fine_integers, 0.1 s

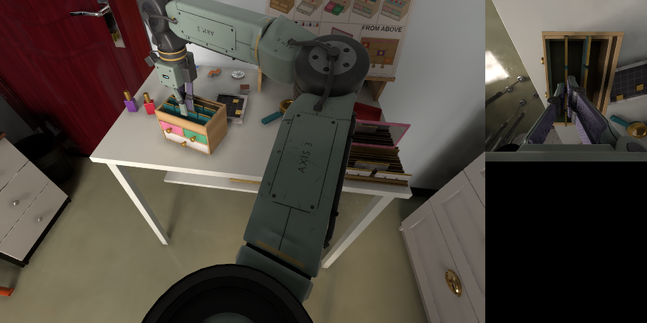R 786 62 126, 0 0 -100, 82 -57 0, 2. Base. Camera 231 -12 542, 63 -10 -77, -16 -99 0
78605,6185,12565,-27786,-14588,-7,236,0,0,0

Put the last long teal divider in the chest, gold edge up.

78601,6175,12467,-27781,-14586,0,536,18,-8,0
